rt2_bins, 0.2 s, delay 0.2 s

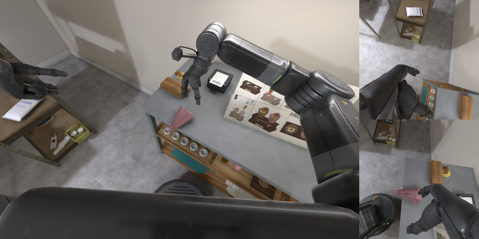R 435 -21 205, -47 -11 -87, 75 47 -47, 88, tips 15 -5 125, 24 99 126, 6 98 125, -10 41 66, -21 39 59. L 369 412 321, 49 -56 -66, -3 -77 64, 96, tips 15 12 123, 23 -104 125, 7 -106 126, -10 -41 66, -21 -39 60. Base. Head 3 57. Camera 61 6 617, 54 3 -84, 6 -100 0

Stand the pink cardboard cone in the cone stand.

0 148 151 109 139 139 130 22 128 128 128 128 128 128 128 128 128 128 128 128 128 128 128 128 129 128 128 128 128 0 128 128 128 128 128 128 128 128 128 128 128 128 128 128 128 128 128 128 128 128
